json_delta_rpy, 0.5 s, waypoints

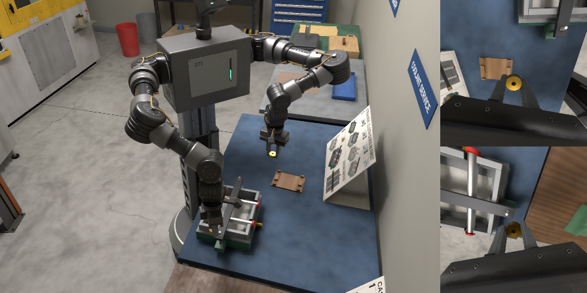R 600 -233 1001, 0 0 -100, 97 -25 0, 29. L 385 149 1038, 0 1 -100, -83 -55 0, 29. Base. Camera 1289 -518 1954, -71 33 -62, 44 90 -3

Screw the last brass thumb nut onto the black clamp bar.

{"right": {"position": {"x": -5.4, "y": 22.7, "z": 12.9}, "rotation": {"roll": 0.0, "pitch": 0.0, "yaw": 34.6}, "grip": 0.00}, "left": {"position": {"x": -7.5, "y": -139.3, "z": -13.3}, "rotation": {"roll": -0.2, "pitch": -0.2, "yaw": 3.6}, "grip": 0.00}, "base": {"forward": 0.1, "left": 0.0, "turn_left": 0.0}}
